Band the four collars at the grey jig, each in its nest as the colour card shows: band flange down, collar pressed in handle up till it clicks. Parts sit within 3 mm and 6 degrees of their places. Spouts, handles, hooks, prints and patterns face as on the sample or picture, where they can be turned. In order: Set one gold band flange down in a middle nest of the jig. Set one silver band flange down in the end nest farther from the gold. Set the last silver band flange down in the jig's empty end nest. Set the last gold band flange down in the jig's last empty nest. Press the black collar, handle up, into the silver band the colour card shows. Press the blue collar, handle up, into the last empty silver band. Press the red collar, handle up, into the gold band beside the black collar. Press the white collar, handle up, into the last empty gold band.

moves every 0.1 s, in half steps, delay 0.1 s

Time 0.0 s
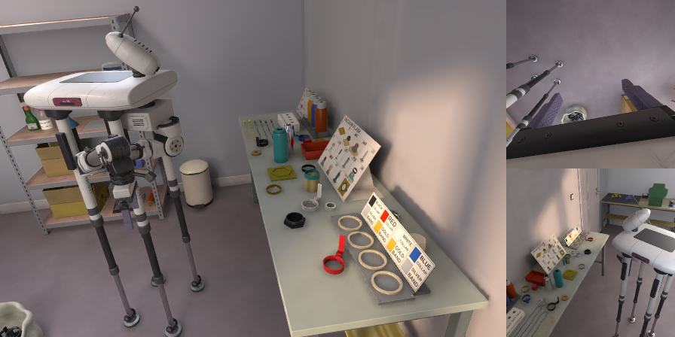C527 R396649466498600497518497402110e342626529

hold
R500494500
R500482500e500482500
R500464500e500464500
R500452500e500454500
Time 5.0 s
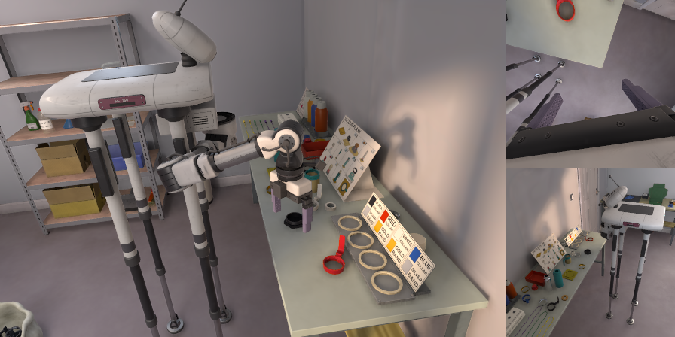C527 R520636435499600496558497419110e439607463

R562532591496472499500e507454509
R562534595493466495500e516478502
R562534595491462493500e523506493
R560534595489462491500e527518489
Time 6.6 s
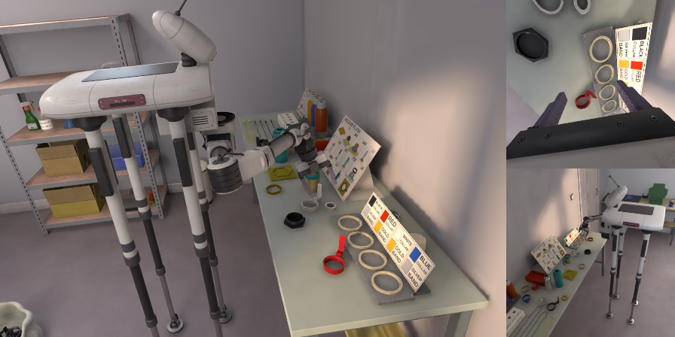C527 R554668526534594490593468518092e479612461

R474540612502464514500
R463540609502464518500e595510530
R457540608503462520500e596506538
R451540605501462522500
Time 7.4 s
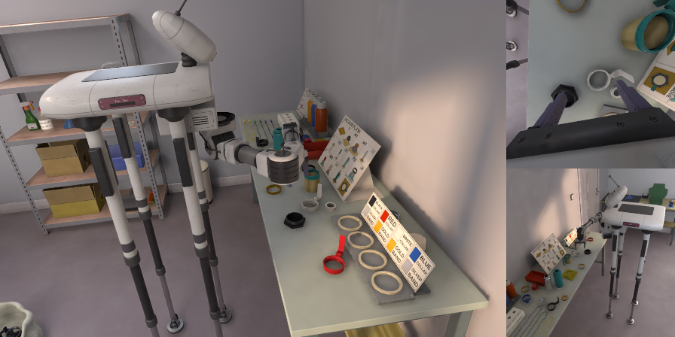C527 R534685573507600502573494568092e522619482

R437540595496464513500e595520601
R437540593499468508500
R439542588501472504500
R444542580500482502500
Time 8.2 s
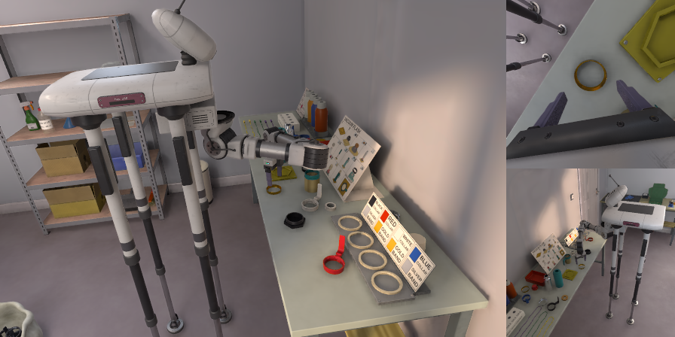C527 R512702604500600499551500586092e547632522

hold
R500500500
hold
R500502500
R498514500
R496526501
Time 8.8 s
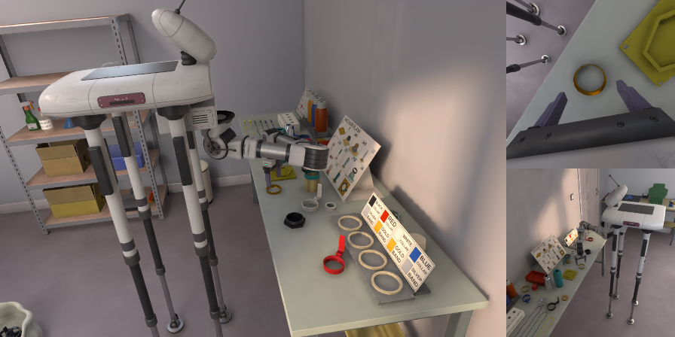C527 R511703605500600500551500586092e547633523

R498534500
R500536500
R500532502
R500528500
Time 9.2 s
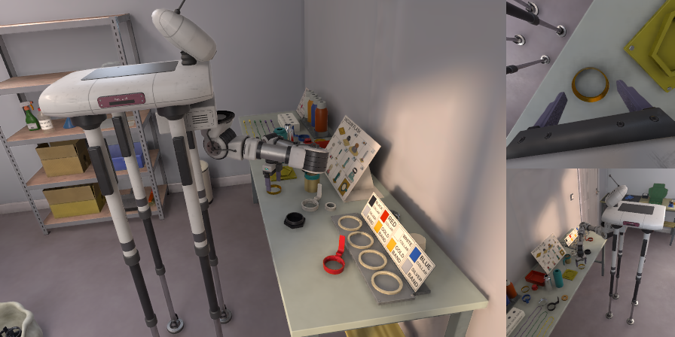C527 R511711605500600500551500586092e547637523

R498520500
R500510500
R500504500
hold
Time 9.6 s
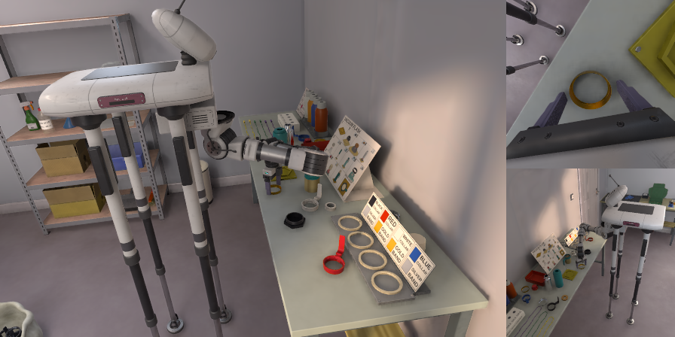C527 R511714605500600500551500586092e547639523

R500500500
R500500500500500500480
hold
hold
hold
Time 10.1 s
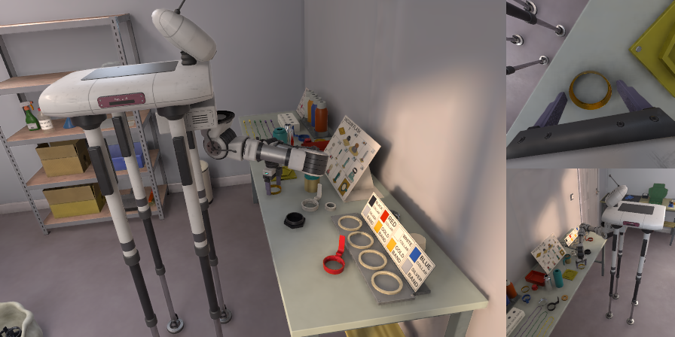C527 R511714605500600500551500586081e547639523

hold
hold
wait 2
R500484500
R502466498
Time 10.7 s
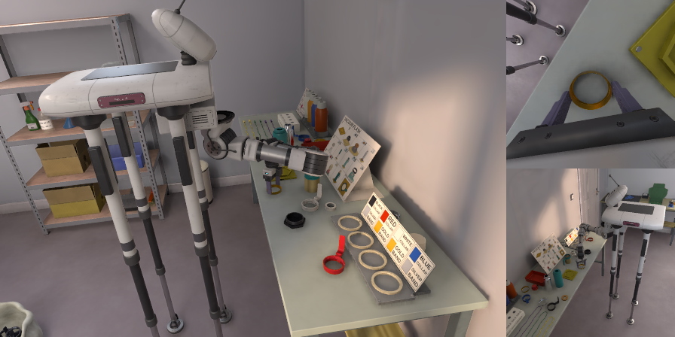C527 R511713605500600500551500586075e547638523

R512446484500502500500
R522436467500508500500
R541440442500520500500e471452417
R555450423500532500500
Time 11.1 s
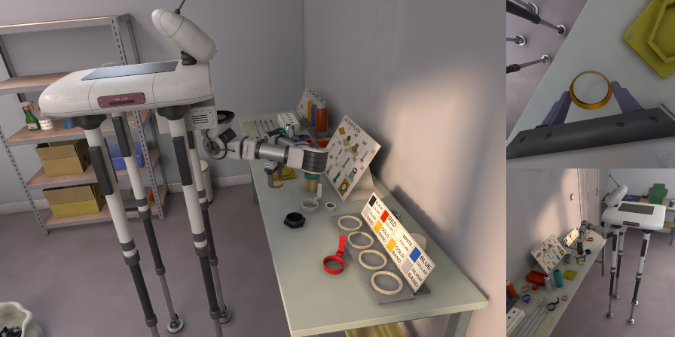C527 R516701598500600500557500582075e544630512

R563464411500540500500
R567476407500544500500
R569482407500544500500
R569486407500544500500e420482413
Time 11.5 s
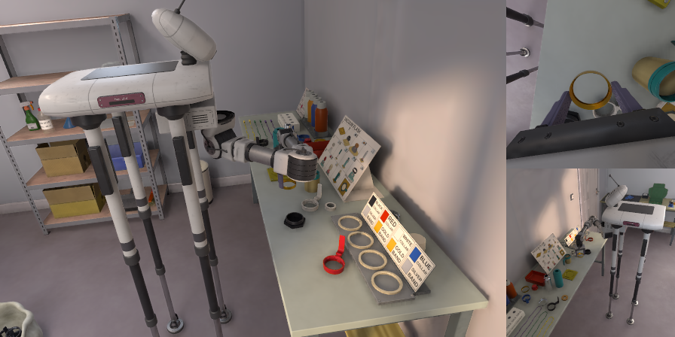C527 R531694578500600501580499560075e528625488

R569492405498544500500e425484431
R569494405498546500500e430486440
R569496405500546500500e433490450
R569498407500544500500e443494463
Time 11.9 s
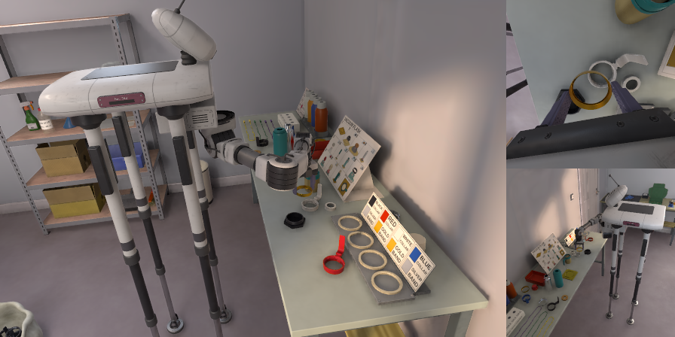C527 R546693557500600500596500529075e512622474

R569502407500544500500e452498470
R569502407500544500500e459500477
R569502407500544498500e467502482
R571504406498544498500e476500487
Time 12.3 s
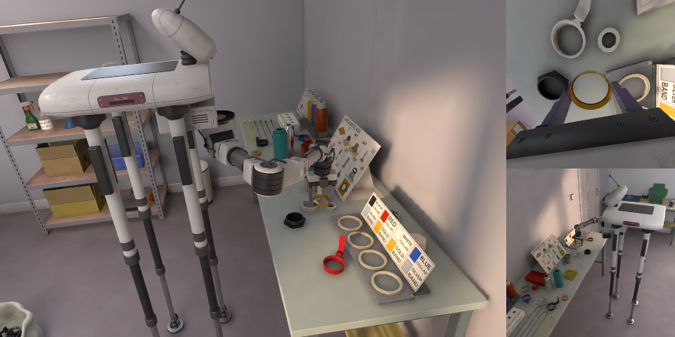C527 R561693536500600501600500496075e502622468

R569508405498544500500e487504494
R569512407500544500500e494510497
R569516407500544498500e502510500
R567520409500540498500
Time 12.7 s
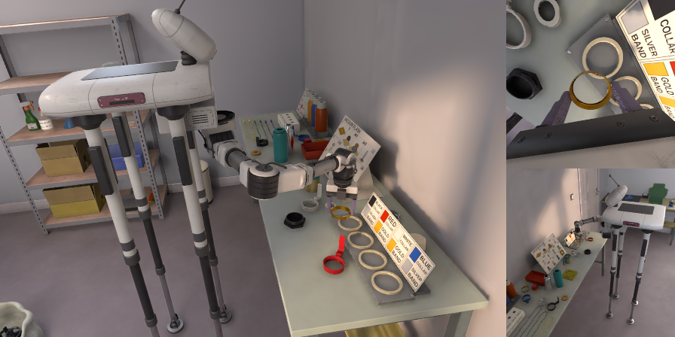C527 R576696515500600500593500463075e501624467

R558528420500528500500
R549534437500516500500
R531536460498508498500
R516532480
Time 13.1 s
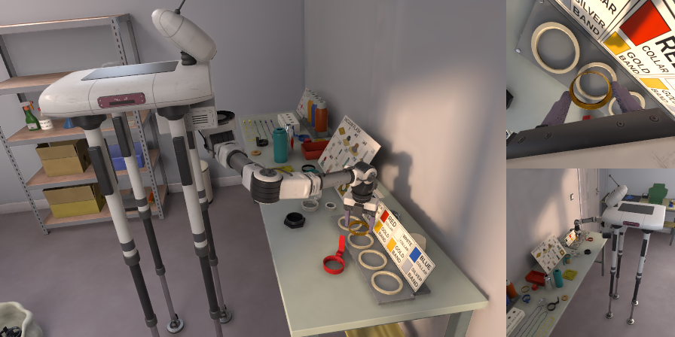C527 R586702502499600501586501450075e503627468

R507520493
hold
hold
hold
R498508500
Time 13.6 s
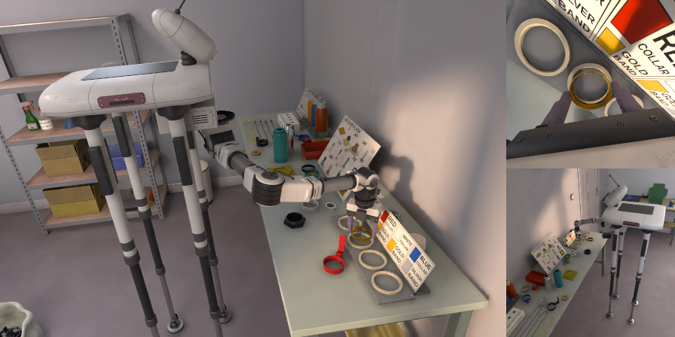C527 R587705500500600500586500449075e504630469

R496516501e500502500
R496520501e500502500
R498518502
R500518502
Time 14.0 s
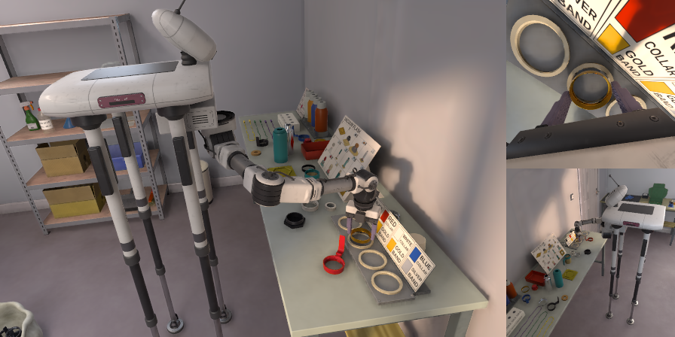C527 R587709500500600500586500449075e504631469

R500516500
R500510500
R500506500500500500510
hold
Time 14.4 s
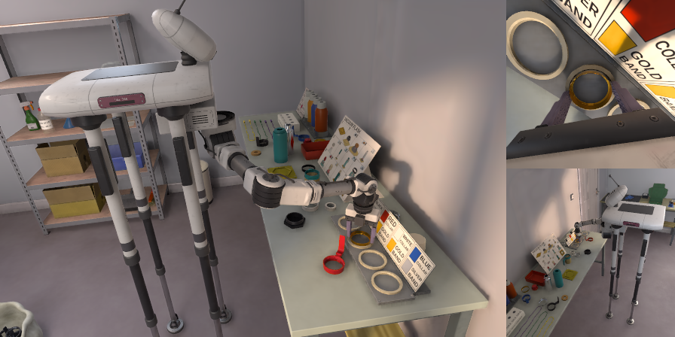C527 R587711500500600500586500449075e504633469

R500502500
hold
hold
hold
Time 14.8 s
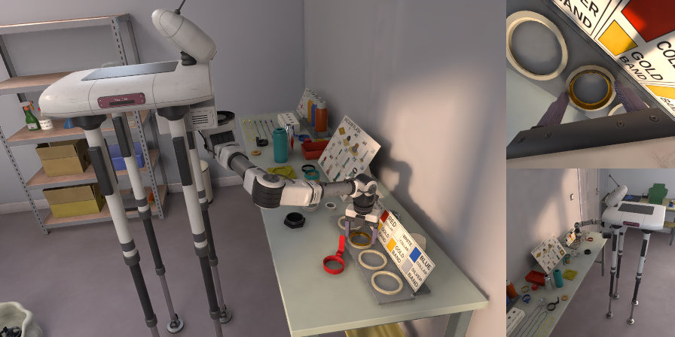C527 R587712500500600500586500449085e504633469

R500484500
R500462500500500500507
R502436500500502500500
R508416501500504498500e498454498
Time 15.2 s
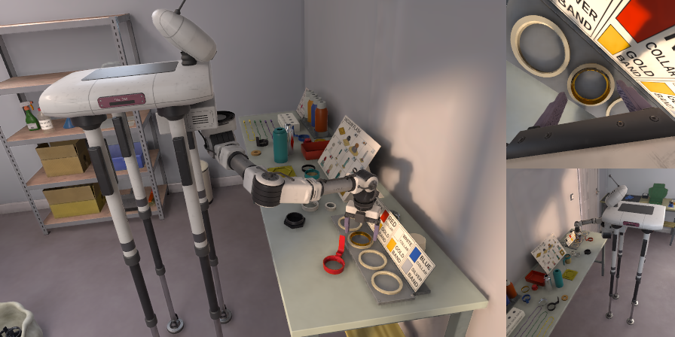C527 R587704500500600500586500449092e503629469

R521398503497508488500e496440497
R537390505493512477500
R558396509490514467500
R579406516491516461500
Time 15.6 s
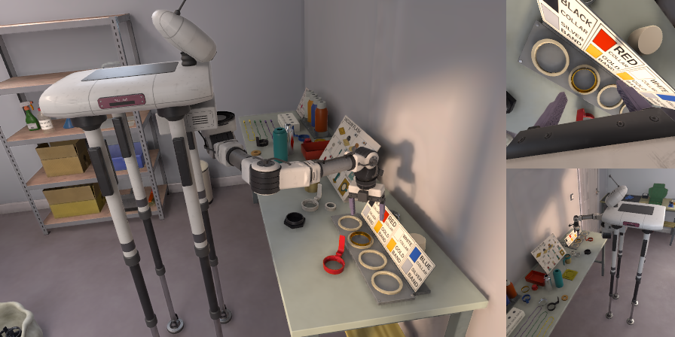C527 R593684501512599496581487443092e503620468

R595428530495516464500e533474520
R602450544500514472500e557482535
R597478562507514489500e579498552
R583504580513514506500e596512571
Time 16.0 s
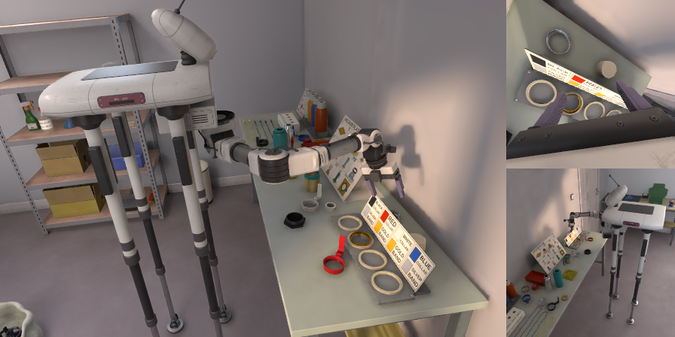C527 R616669511533594491568470434092e515614476

R562530593515514524500e604518590
R542552595515514536500e602526604
R527576583511514537500
R516594566506514533500
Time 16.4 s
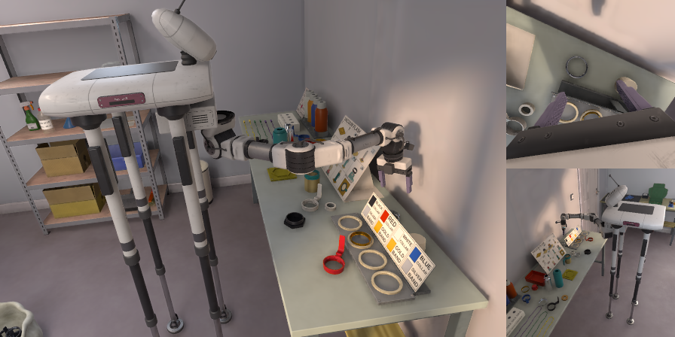C527 R626680530510599499565492424092e536620498

R509598541505512522500
R505590524501508508500
R503568508e506530517
R502546502e501516506
